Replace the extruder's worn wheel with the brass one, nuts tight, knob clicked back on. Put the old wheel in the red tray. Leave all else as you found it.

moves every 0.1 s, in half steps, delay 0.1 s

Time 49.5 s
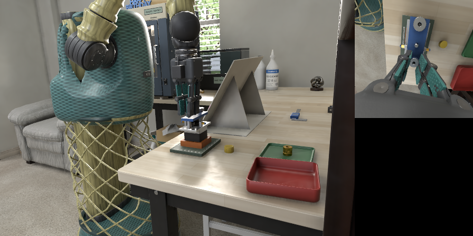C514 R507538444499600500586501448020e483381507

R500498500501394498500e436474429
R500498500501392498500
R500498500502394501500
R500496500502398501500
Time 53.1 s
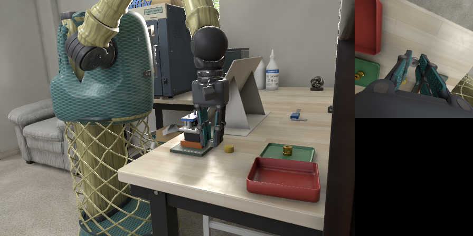C514 R520557413500600501414499551020e500403482

R497560501
R499538504
R499516502
R499504502
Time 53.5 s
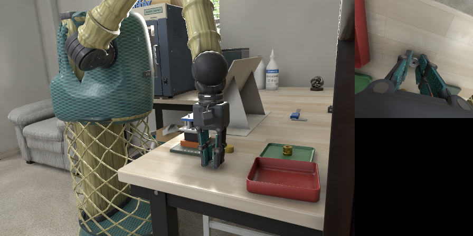C514 R520566413500600500414500552020e502408476

hold
hold
R500500500
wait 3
R500500500500500500514
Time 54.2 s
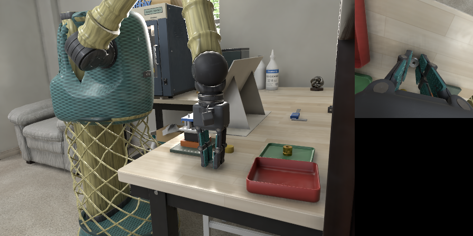C514 R520566413500600500414500552020e502408476

hold
hold
hold
hold
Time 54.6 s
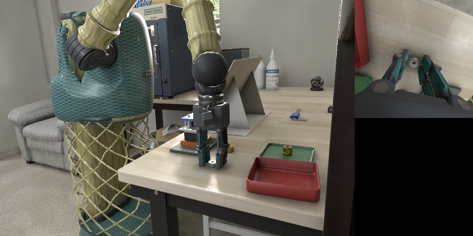C514 R520566413500600500414500552035e502408476

hold
R499480502
R499460502
R499444504498506499500
R501438504498518499500
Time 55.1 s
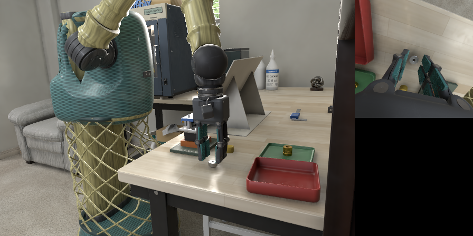C514 R519559413500600500415500553035e500403481

R501442504500550500500
R501450504502580501500
R502454507500592500500
R501456509500594500500
